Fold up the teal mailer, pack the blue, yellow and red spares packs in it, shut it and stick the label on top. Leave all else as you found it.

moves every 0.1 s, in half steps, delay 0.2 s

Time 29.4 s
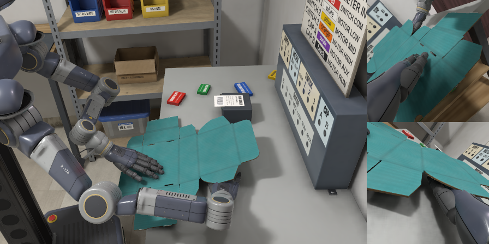C538 R518712425507594534519465592030t556604574i527644596m504653602r483644598l461621588e438669389 L447713447524597494406524524032t555396575i527356595m504343597r482353595l461379588e412678535

Li499501503m501508509r501504505
Lm501509510
Lm501510511
Li500501502r501505506
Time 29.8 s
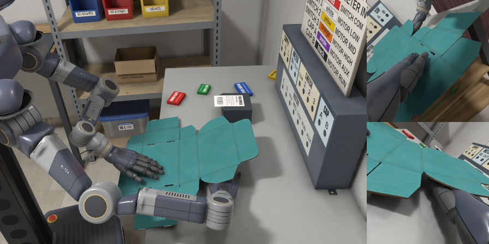C538 R518712425507594534519465592030t556604574i527644596m504653602r483644598l461621588e438669389 L447713447525597494406526524032t555396575i527356595m504343597r482353595l461379588e411678535

R489488506500494500500 L499518504i500502503m502512513
R472472511500484500500 L497522505r501505506
R458464516496478501500 L496524503m502513514
R450468515490476500500 L496524503
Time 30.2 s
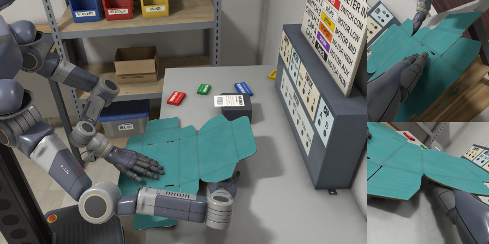C538 R515709426505594535514465593030t556604574i527644596m504653602r483644598l461621588e437669388 L447714447526596494407527524032t555396575i527355596m504343597r482353595l461379588e411678535

R449472509484480501500 L496526503m502514515r501506506
R450474503474488501500 L497526505r501506507
R449474499467494500500t504499499 L497526505m502513514r501507508
R449476499467496500500 L494526503i499503504m502514514r501507508
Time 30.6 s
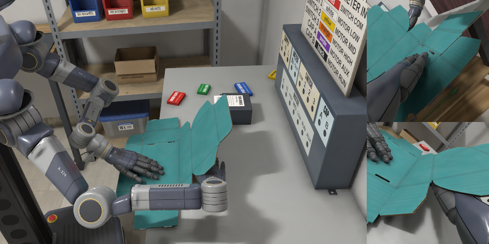C538 R505704427500597523501477597029t551605576i527644596m504653602r483644598l461621588e434671385 L448714447527596493407528524032t555396575i527355595m504344598r482354595l461379588e411679535

R449482501471498499500t506499498 L494526503i499504504m502514515
R448494503479500496500t506499498 L494528503m502515515r501507508l499498497
R454500504490500488500t506499498e456526483 Lm502515516r501508508
R468502502496500476500t507499499 L492530503i499504505m502517517l499498496
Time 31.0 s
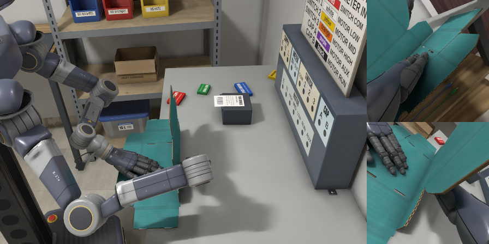C538 R494700426502600502500498600028t551605574i527644596m504653602r483644598l461621588e428674381 L448715447528596493407529524032t555396575i527355595m504344599r482354596l461379587e410679535

R480500502498500466500 Ll499498496
R484500501499498462500t509497499 L492530503i499505506m502518517r502509509l499498495
R486502501501498461500 Lm502519518
R486504501501498463500t510496500 L493532505m502518517l500499498
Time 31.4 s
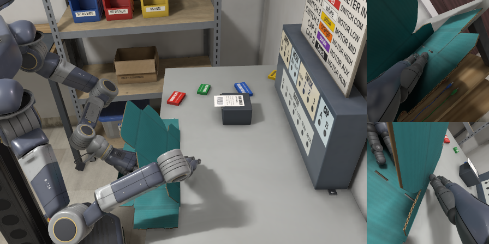C538 R490700426524597500500500600028t552606574i527644596m504653602r483644598l461621588e416681380 L448715447529596493407529524032t555396575i527355595m504344599r482354596l460377586e410679535

R490504502500498476500t509496501 Li499506506m502519518r502509509l501500501
R496504503497498494500t510496501 Lm502520518r502509510
R505506503496498513500t514494501 Li499506507m502520519
R509506503497498527500t515494500 Li499506507m502521519r501510510
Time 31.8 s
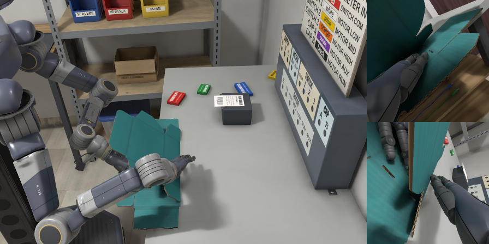C538 R489699426539592501500498600027t550606574i527644596m504653602r483644598l461621588e408687382 L448715447529595493408530524031t555396575i527356595m504345599r482354596l460377585e410679536

R511504502498498533500t514494500
R512502500498498535500t513494500 Li499507507m501521519r501510510
R516502499498498533500 Lm501522519
R522500498499500529500t507496500e555456500 L491532504i498507507
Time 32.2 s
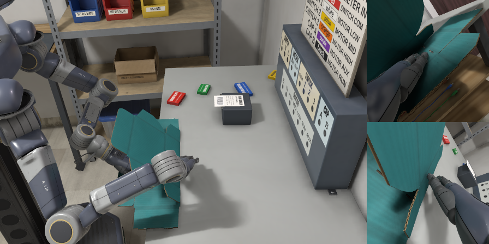C538 R490700427516599501500499600031t560602574i527644596m504653602r483644598l461621588e419679380 L448715447530595493408530524031t555396575i527356596m505345600r483355597l461377585e410679536

R540502497508500521500t506497500 Lm501522519
R566510492520500509500t503498500 Li498507507m501522519r501509510
R581522485526502499500t501499501 Li498507508
R581534477526506497500t495502501 Lm502522520
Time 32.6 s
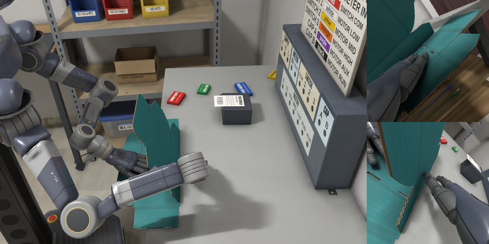C538 R499701426500600508500492600035t567599574i527644596m504653602r483644598l461621588e431671382 L448715447530595493408530524030t555396575i527357596m504346601r482355598l461377585e410679536

R569532457520508498500t495503500 Lm502523520r501508508
R550518426510510498500t492504500
R532506407504510497500t492504500 Lr501508508
R517502403500510498500
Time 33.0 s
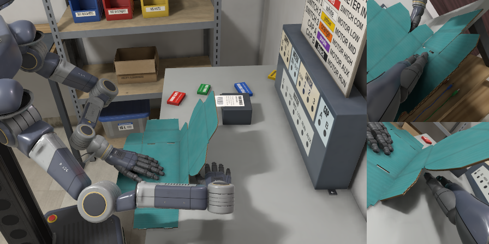C538 R514707417501597522505478597032t562601574i527644596m504653602r483644598l461621588e440663387 L448715447530595493408531524030t555396575i527357597m504346601r482355598l461377585e410679536

R504498410496514501500
R493492418490520502500t501500500 Li499506507
R482484424486524502500t501500500e454516445 Lm502524520
R474478434480526504500 Li499505506
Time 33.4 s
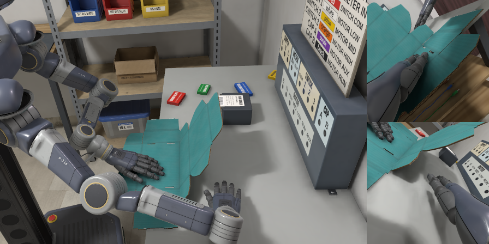C538 R515706397503598520516480597030t556604574i527644596m504653602r483644598l461621588e441656382 L448715447530595493408531524030t555396575i527356597m504346601r482355598l461377585e410679536

R464474446479528506500 Lr501508508
R460470456477528508500t499500500 Li499506506
R466476472483522507500 Li498507506r501508507
R484490489492510503500 Li499506505m502524520
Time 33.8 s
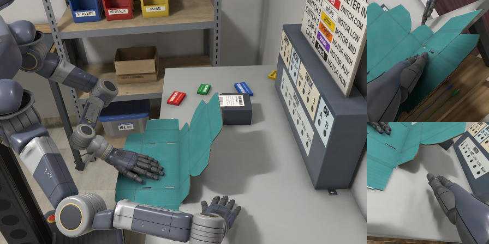C538 R509701385503600506534493594030t557604574i527644596m504653602r483644598l461621588e431661373 L448715447530595493408531524030t555396575i527357597m504346601r482355598l461377585e410679536

hold
R500500502 Li499506506m502525520r501508508
hold
Rl500499500
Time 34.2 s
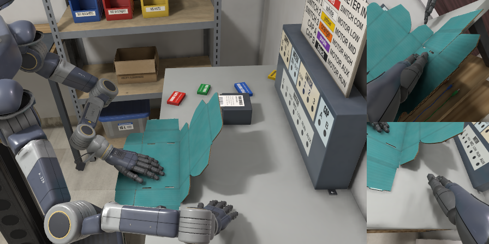C538 R506699382501600500540499592030t556604574i527644596m504653602r483644598l461621588e425663370 L448715447530595493408531524030t555396575i527357597m504346601r482356598l461377585e410679536

Li498506506r501507508
R500500500
Rl499504495
hold
Lr501507507
hold
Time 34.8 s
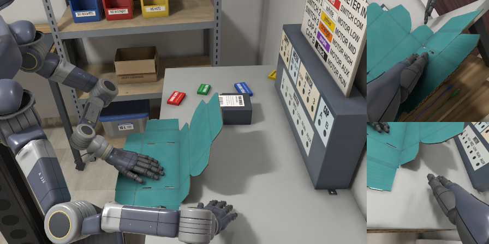C538 R506699382501600501540499592030t556604574i527644596m504653602r483644598l461619590e426663370 L448715447530595493408531524030t555396575i527357597m504346601r482356598l461377585e410679536

L489532504
L491520504i498506507
L492508503
L494500503r501506506
L494496503i499504504m501523518r501504504e514486498
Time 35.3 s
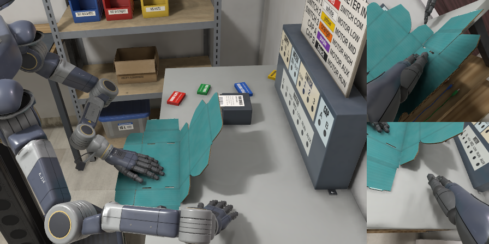C538 R506699382501600501540499592030t556604574i527644596m504653602r483644598l461621588e426663370 L448714447528596493407529524028t555396575i527358599m504348603r483357600l461377585e411679535

L496494503i499503503m501520516
L498492500i500499500r500502502
L500488500i501495495r499495495
L500484500m500513509r499494494
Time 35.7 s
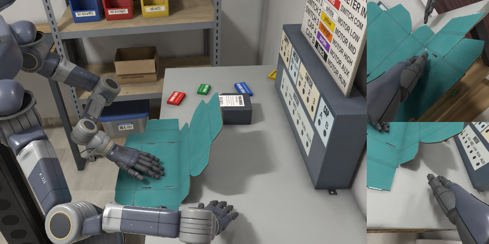C538 R506699381500600501540499592030t556604574i527644596m504653602r483644598l461621588e425663369 L449710447524597494406525524023t555396575i525363604m505354610r483362604l461377585e413676535

L502478500i501497496m500509506r499495494
R492498499500502500500 L502472500m500502502r500498497
R454494494504506497500 L500460500m500497498
R413490489508510497500e415548479 L496454503501502504500m499488490e516478499
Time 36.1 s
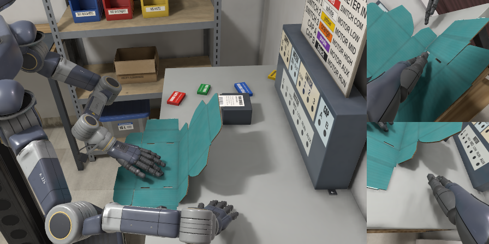C538 R506699382500600501540499592030t556604574i527644596m504653602r483644598l461621588e425663369 L450706446521598495405522524019t555396575i526360601m505365618r482356598l461377585e415674533

R397484490509512496500 L486462515501514508500m499485486e512478520
R398482496508510497500 L478476526502524512500m499488489e500486545
R403480501506506497500 L474484535503530516500m500493493
R407478505504504499500 L468484538505532515500m500497497
